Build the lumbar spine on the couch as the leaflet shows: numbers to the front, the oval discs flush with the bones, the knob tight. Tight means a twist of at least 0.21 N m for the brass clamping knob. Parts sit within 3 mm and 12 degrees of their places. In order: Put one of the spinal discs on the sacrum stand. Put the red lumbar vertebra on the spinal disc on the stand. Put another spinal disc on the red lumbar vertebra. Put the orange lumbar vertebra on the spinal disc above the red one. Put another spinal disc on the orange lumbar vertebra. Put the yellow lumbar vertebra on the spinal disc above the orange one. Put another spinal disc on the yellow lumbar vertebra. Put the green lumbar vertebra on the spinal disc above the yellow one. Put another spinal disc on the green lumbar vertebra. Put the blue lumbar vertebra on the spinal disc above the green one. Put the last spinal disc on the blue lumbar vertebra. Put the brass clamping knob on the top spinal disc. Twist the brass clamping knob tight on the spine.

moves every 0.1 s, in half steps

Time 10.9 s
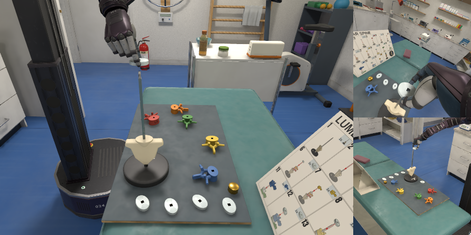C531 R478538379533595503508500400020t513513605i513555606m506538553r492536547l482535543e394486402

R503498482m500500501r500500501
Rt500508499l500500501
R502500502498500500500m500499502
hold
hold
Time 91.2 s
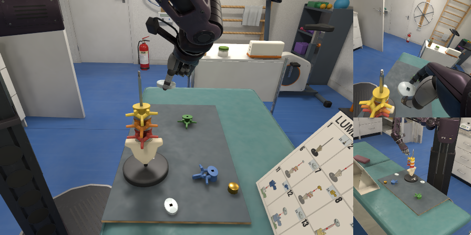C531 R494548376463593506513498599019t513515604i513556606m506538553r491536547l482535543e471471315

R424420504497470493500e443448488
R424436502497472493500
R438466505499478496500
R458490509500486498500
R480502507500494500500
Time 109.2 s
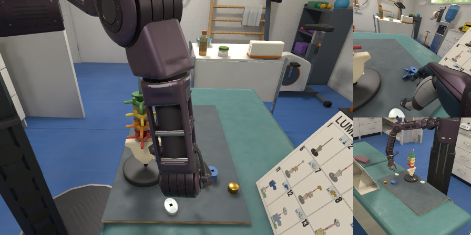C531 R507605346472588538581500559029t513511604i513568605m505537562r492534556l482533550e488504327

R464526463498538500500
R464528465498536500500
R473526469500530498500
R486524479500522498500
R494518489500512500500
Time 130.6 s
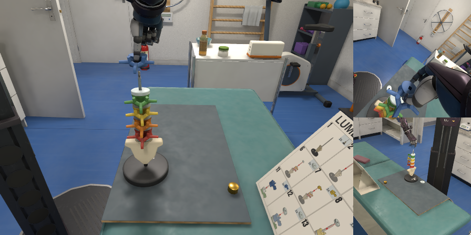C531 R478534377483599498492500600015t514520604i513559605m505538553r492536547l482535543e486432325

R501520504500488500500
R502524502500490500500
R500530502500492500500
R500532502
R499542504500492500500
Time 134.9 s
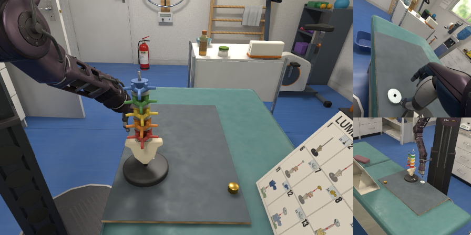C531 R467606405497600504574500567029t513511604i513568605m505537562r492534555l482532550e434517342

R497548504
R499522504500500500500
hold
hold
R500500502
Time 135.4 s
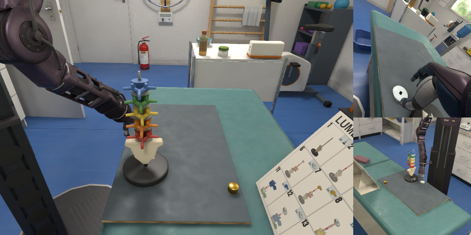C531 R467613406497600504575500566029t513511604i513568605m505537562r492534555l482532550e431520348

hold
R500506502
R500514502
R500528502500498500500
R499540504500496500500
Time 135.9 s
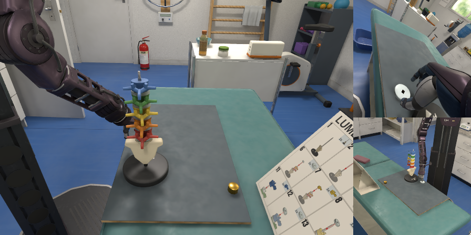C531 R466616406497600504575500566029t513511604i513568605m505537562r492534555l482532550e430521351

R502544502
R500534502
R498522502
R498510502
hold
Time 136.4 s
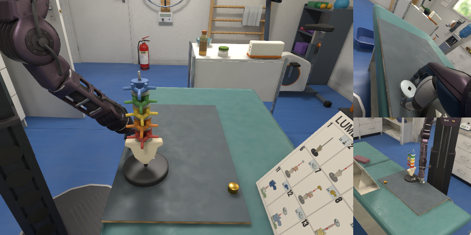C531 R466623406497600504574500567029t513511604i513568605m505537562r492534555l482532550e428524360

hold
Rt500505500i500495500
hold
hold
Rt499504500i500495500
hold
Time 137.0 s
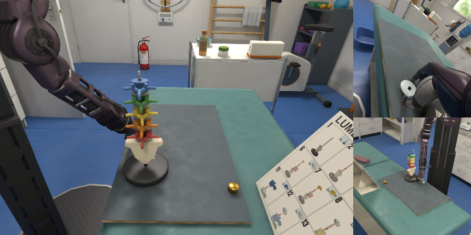C531 R466623406497600504574500567022t513516604i512564605m505537562r492534555l482532550e428524360

Rt500503500i500495500
Rt500503500i500495500
Rt500501500i500497500
Rt501507499i501492499m500500499r500500499l500501499
Rt501512498i502486497m500500497r500500497l501500498
Rt501514497i502485496l501500498
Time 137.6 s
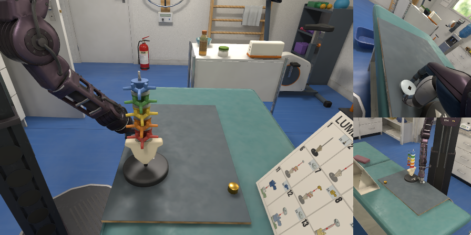C531 R466623406497600504574500567018t513519604i512562605m505537561r492534554l482533549e428524360

Rt501515497i502483496m500500497l501500498
Rt501512497i502486497m500500497r500500498l500500498
Rt500508499i501492499r500500498l500500498
Rt500507499m500500497r500500498l500500498
Rr500500498
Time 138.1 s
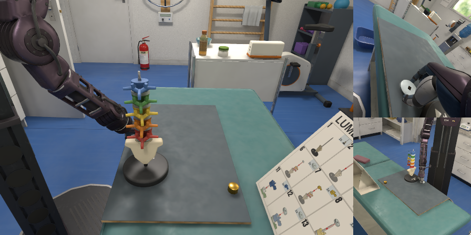C531 R466623406497600504574500567018t512518604i513561605m505537557r492534551l483533546e428524360

R502494502t501509498i501491498m500500498r500500498l500501499
R502480502t501511498i501489498m500500498l500501499
R503454505500498500500t501507499i501493499m500501498r499501499l500501499
R502428513500494500500m500501499e547470419
R502410525500490500500t501508498i501491498l500501499e569464421
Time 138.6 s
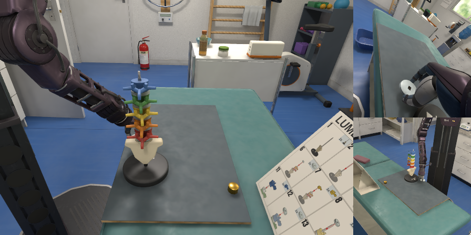C531 R467614407497600504573500569018t513518605i513561605m505538553r491534549l482534544e433520349

R503404539498484502500t501510498i501490498r500501499e584464440
R506400546497476504500t500512497i501488497
R510394547497468504500t501513497i502487497m500500499r500501499
R512394535497464504500t501515497i502486497r500501499
R515394519498462502500t501515496i502485496
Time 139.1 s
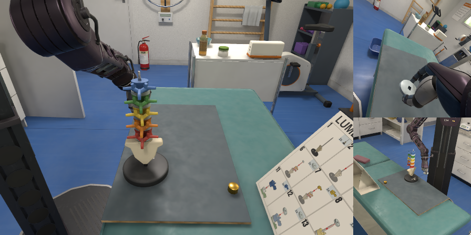C531 R468588416495600500556503583018t512519604i513560605m505538553r491535548l482535543e456510338

R516392499498462502500
R516392481500462502500
R516394466500462500500
R517400454502462500500
R519404442502466500500
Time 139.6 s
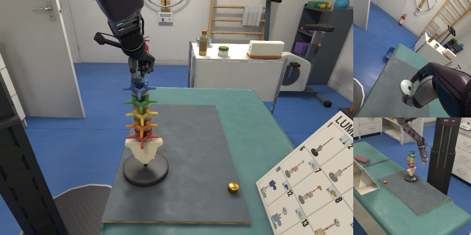C531 R472561410495600498526504597018t512519604i512560605m505538553r492536547l482535543e478486329

R518412434502468500500
R518418426504470501500
R517424420504474501500
R515434419504476501500
R513448419502478500500
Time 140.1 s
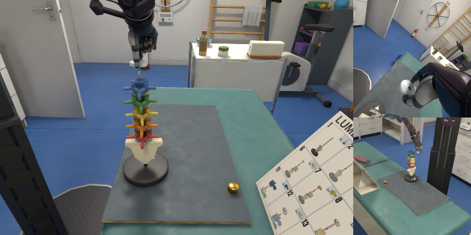C531 R476541390495600499501501600018t512519604i512560605m505538553r492536547l482535543e488447325

R512466425502484500500
R510486443
R505502462502496502500
R503506482500498502500t501514497i502486497l500500499
Rt501510498i501491498
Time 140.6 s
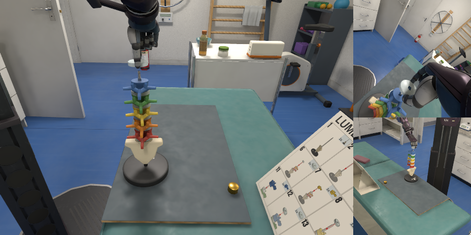C531 R478538377495600500494499600018t512519604i513560605m505538553r492536547l482535543e481438320

Rt501507499i501494499
Rm500500501l500500501
Rr500500501
R498504502500496500500t500507499m500500502
R497510504500494500500
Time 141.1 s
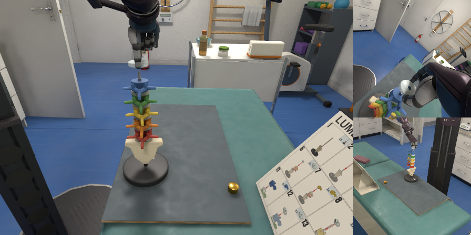C531 R478538377495600500493500600019t513518604i513561605m505538554r492536548l481535543e481438320

R499518504500494500500
R501524504498494500500
R499526504
R499524504
R499520504500498500500
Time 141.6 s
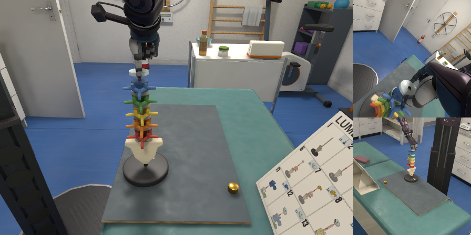C531 R478544377495600499489500599019t512518604i513561605m505538555r492536548l481535544e483443321

R500516502500492500500
R500512502500490500500
R499508504500490500500t501507499i501494499
R499504504500492500500t500503500i500497500
Rt500499500i500501500
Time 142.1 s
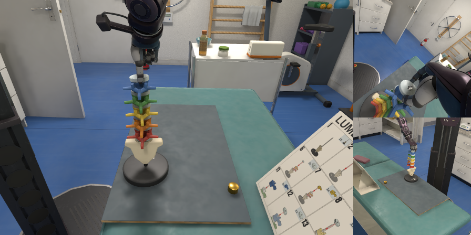C531 R478547377495600499482500598019t512517605i513561605m505538555r492536548l481535544e485446322

Rt500498500i500503500
Rt500496500i500505500
Rt500496500
Rm500500502r500500501l500500501
Rm500499504l500500502
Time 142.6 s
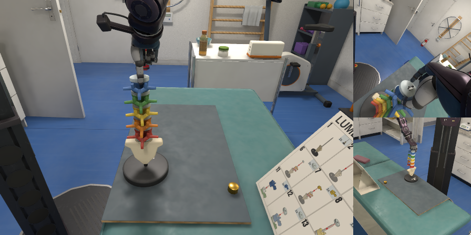C531 R478547377495600499481500598026t512513605i513566605m505538555r492536548l481535544e485446322

Rm500499505r500498503l501498504
Rm500500504r500498504l500499503
Rm500500504r500499502
Rr500500502l500500501
Rr500500502l501500501
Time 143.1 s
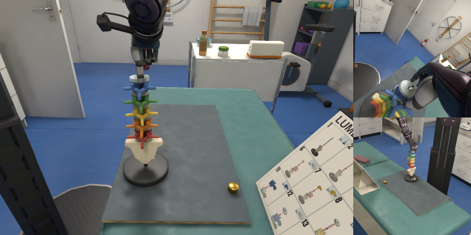C531 R478547377495600499481500598026t512512605i513566605m505537562r492534553l481534548e485446322

Rr500499502
R499496504r500500502l500500501
R501482504l500500501
R509468506
R529458509r500500501
R548458513500502498500
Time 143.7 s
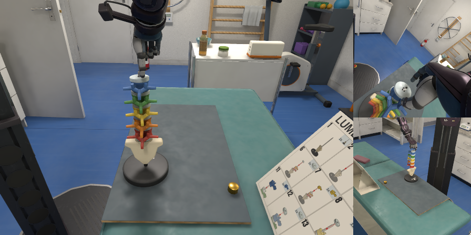C531 R481541378495600499481500598026t512512605i513566605m505537562r492534555l482534549e485441323

R567464512500508498500l500499501
R578480506500516500500
R587504494500526500500
R589526480500534498500
R589544468501538496500
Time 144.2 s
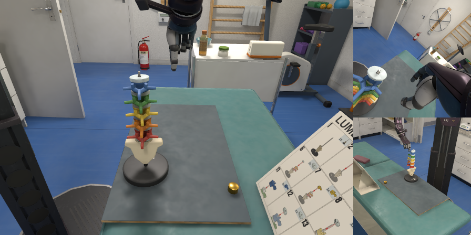C531 R501539377495600500498500600026t512512605i513566605m505537562r492534556l482533550e485441323

R588556461499540496500
R585562461499540496500
R582566462498540498500
R578566463499538496500
R576566465497538495500
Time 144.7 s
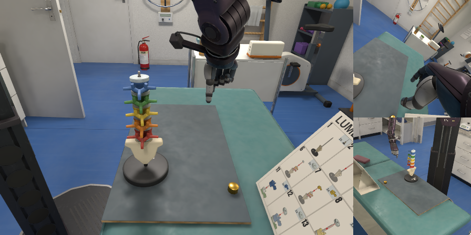C531 R523555366497600501533500594026t512512605i513566605m505537562r492534556l482533550e488456325

R571566468497538495500
R569566470496540497500
R564562475496538497500
R555552480497534495500
R539538485499526496500
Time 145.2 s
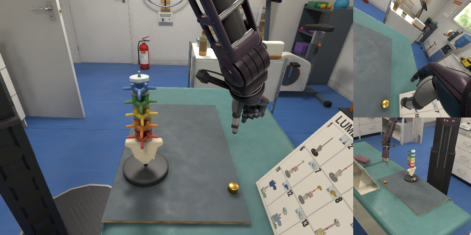C531 R540569360499600501559500581026t512512605i513566605m505537562r492534556l482533550e490473333

R524524490498516498500
hold
R502502500
hold
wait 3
R498498502500502500500
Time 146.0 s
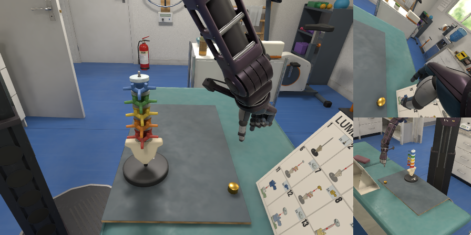C531 R544574358500600500567500574026t512512605i513566605m505537562r492534556l482533550e490477336

R496498501
hold
hold
hold
R498500502
R498508502e500512502
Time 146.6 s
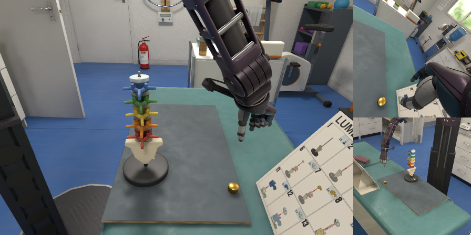C531 R544574357500600500568500574026t512512605i513566605m505537562r492534556l482533550e490477335

R498520502e500524502
R498534502e500538502
R500546500e499550506
R500550502e501554506
R500552502e499554506
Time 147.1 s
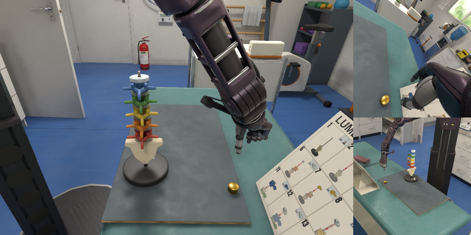C531 R544585357500600500568500574026t512512605i513566605m505537562r492534556l482533550e490487336

R498548502e500550502
R498546502e500550502
R498542502e500546502
R498540502e500542500
R498540502e500544500
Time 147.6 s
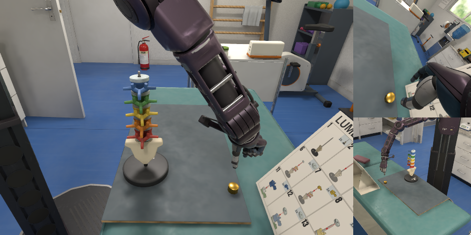C531 R544597357500600500568500574026t512512605i513566605m505537562r492534556l482533550e490499336

R500540502e500544500
R498544502e500548502
R498544502e500546502
R498542502e500546502
R500536502e500540498
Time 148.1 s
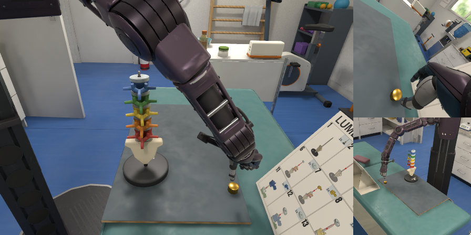C531 R544608358500600500567500574026t512512605i513566605m505537562r492534556l482533550e490511336

R498526502e501528494
hold
hold
hold
hold
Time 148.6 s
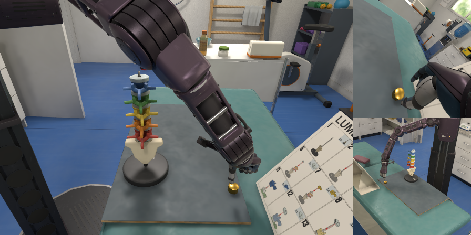C531 R544610358500600500568500574026t512512605i513566605m505537562r492534556l482533550e490514335

hold
R500512500
R500526500
R498540502
R498548502
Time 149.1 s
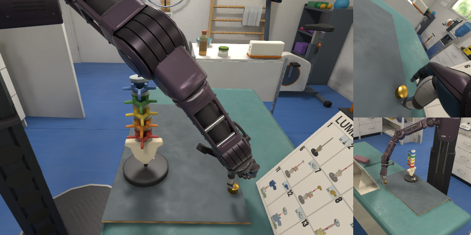C531 R544615357500600500567500574026t512512605i513566605m505537562r492534556l482533550e489519338

R498544502
R498532502
R498516502
hold
hold
Rt501505500i500495500
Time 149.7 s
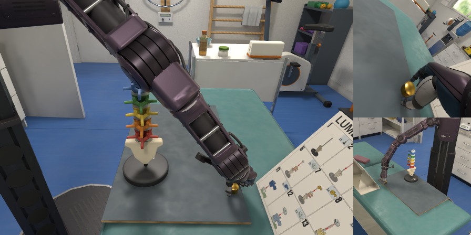C531 R544622357500600500568500574026t512512605i513566605m505537562r492534556l482533550e488528345

hold
Rt500505500i500495500
Rt500505500i500495500
Rt500504500i500495500
Rt500505500i500495500
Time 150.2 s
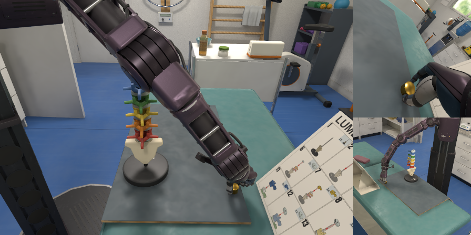C531 R544622357500600500568500574016t513519605i513558606m505537562r492534556l482533550e488528345

Rt500499500i500494500
R498500502t500505499i500495499
Rt501511497i501489497m500500498r500500498l501501498
Rt502518495i503485495m500500497
Rt502518495i503485495r500500497
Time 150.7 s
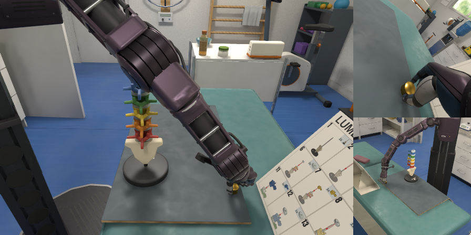C531 R544622357500600500568500574014t513520604i513556605m506537561r492534554l482533549e488528345

R498498502t501518495i502484495m500500497l500500498
Rr500500498
Rm500500497r500500498l500500498
Rt502518495r500500498l500500498
hold
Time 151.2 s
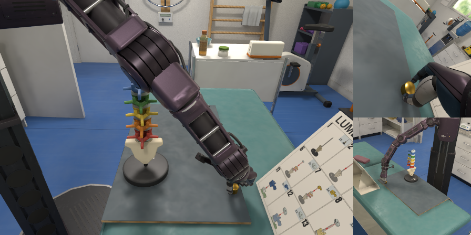C531 R544622357500600500568500574013t513521604i512556605m506537556r492534551l482534546e488528345

R498496502m500500498r500500498l500501498
R498486502
R498476502
R498468500t501518495m500500498r500501498l500501499
R498470502
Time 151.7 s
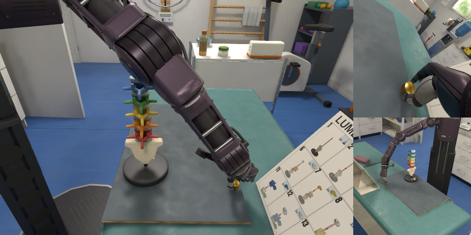C531 R544618357500600500568500574013t513521604i512556605m506537554r492534548l482535544e489523341

R498480502
hold
Ri503483494m500501499r500501499
hold
hold
R498494502
